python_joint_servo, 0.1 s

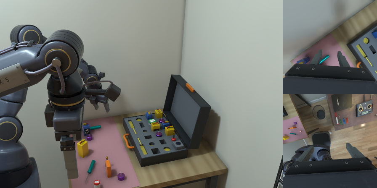R joints -81 16 -85 66 -5 111 -5, 366 -253 1255, 0 0 -100, 0 -100 0, 110. L joints 21 17 -16 104 -35 33 49, 406 513 904, 18 29 -94, 86 -51 1, 51. Torso joints 479. Base. Camera 444 -771 1669, 10 87 -47, 99 -12 0
right.servo_j([-1.413, 0.276, -1.481, 1.155, -0.080, 1.939, -0.091])
right.gripper.move(0.110)
left.servo_j([0.362, 0.300, -0.273, 1.819, -0.620, 0.570, 0.850])
left.gripper.move(0.051)
torso.move(0.479)
base.move(0.000, 0.000, 0.000)

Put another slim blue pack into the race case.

left.servo_j([0.311, 0.213, -0.394, 1.947, -0.709, 0.572, 1.103])
